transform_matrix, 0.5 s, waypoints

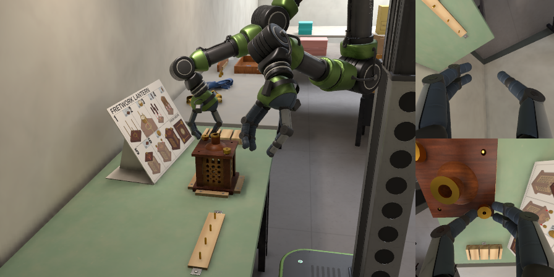R 504 114 944, 1 0 -100, 100 8 1, 26, tips 0 -22 146, 12 21 147, -12 21 147. L 272 559 1105, 25 43 -87, -78 62 9, 46, tips 0 32 146, 12 -31 146, -12 -31 147. Base. Camera 197 1335 1441, 22 -90 -38, -97 -23 -3
right matrix: -0.077 0.997 0.013 0.504 0.997 0.078 -0.003 0.114 -0.004 0.012 -1.000 0.944; gripper: 0.026; thumb: 0.000 -0.022 0.146; index: 0.012 0.021 0.147; middle: -0.012 0.021 0.147
left matrix: -0.576 -0.779 0.248 0.272 -0.653 0.621 0.434 0.559 -0.492 0.088 -0.866 1.105; gripper: 0.046; thumb: 0.000 0.032 0.146; index: 0.012 -0.031 0.146; middle: -0.012 -0.031 0.147
base: 0.000 0.000 0.000

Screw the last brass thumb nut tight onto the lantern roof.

right matrix: -0.987 0.164 0.004 0.505 0.164 0.987 -0.002 0.112 -0.004 -0.001 -1.000 0.945; gripper: 0.025; thumb: 0.000 -0.020 0.145; index: 0.012 0.020 0.147
left matrix: -0.576 -0.779 0.248 0.272 -0.653 0.621 0.434 0.558 -0.492 0.088 -0.866 1.105; index: 0.012 -0.030 0.146
base: 0.001 0.000 0.000
